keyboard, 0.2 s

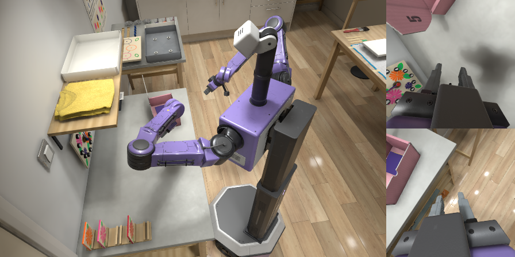R 34 1027 1232, -44 82 37, 64 0 77, 34. L -229 988 876, -47 88 12, 71 46 -54, 40. Base. Camera 1150, -4 74 67, 100 6 0

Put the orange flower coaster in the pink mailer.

L> a20 f11 s49 k3 q10 l5
